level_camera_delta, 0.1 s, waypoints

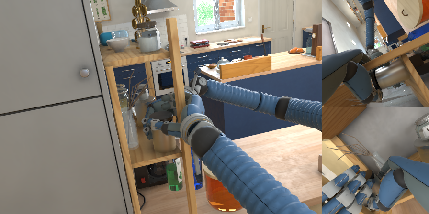R -49 425 907, -9 38 -92, -100 1 10, 46, tips 27 24 198, 26 120 199, 11 71 101, -19 69 90. L -43 354 891, -76 7 65, -65 9 -76, 66, tips 26 -28 198, 38 -129 200, 7 -110 197, -22 -116 194. Camera 480, -4 34 94, 99 13 0

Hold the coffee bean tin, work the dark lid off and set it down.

R500500500499502499484t502528496i505474495m500500500r500500500 L501488500500500500485t503478497i498521498m500500500r500500500
